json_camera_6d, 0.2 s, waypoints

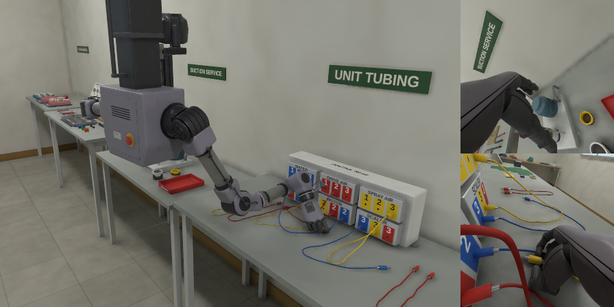R 381 313 1430, 39 85 36, 1 38 -92, 8, tips 16 29 108, 22 62 109, 5 43 74, -11 40 66, -27 37 60. L -345 -185 1976, -19 80 57, -59 37 -72, 96, tips 15 12 123, 26 -105 124, 5 -106 125, -16 -106 122, -40 -102 103. Base. Camera 730, 1 -95 -31
{"right": {"position": [0.381, 0.313, 1.430], "rotation": [0.920, -0.366, -0.139, 0.012, 0.383, -0.924], "gripper": 0.008, "thumb": [0.016, 0.029, 0.108], "index": [0.022, 0.062, 0.109], "middle": [0.005, 0.043, 0.074], "ring": [-0.011, 0.040, 0.066], "little": [-0.027, 0.037, 0.060]}, "left": {"position": [-0.345, -0.185, 1.976], "rotation": [0.784, 0.472, -0.403, -0.592, 0.371, -0.715], "gripper": 0.096, "thumb": [0.015, 0.012, 0.123], "index": [0.026, -0.105, 0.124], "middle": [0.005, -0.106, 0.125], "ring": [-0.016, -0.106, 0.122], "little": [-0.040, -0.102, 0.103]}, "base": [0.000, 0.000, 0.000]}

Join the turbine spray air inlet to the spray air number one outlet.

{"right": {"position": [0.379, 0.315, 1.429], "rotation": [0.921, -0.364, -0.139, 0.012, 0.382, -0.924], "gripper": 0.009, "thumb": [0.016, 0.029, 0.108], "index": [0.022, 0.063, 0.110], "middle": [0.005, 0.043, 0.075], "ring": [-0.011, 0.040, 0.067], "little": [-0.027, 0.038, 0.059]}, "left": {"position": [-0.345, -0.185, 1.976], "rotation": [0.784, 0.472, -0.403, -0.592, 0.371, -0.715], "gripper": 0.096, "thumb": [0.015, 0.012, 0.123], "index": [0.026, -0.105, 0.124], "middle": [0.005, -0.106, 0.125], "ring": [-0.016, -0.106, 0.122], "little": [-0.040, -0.102, 0.103]}, "base": [0.000, 0.000, 0.000]}
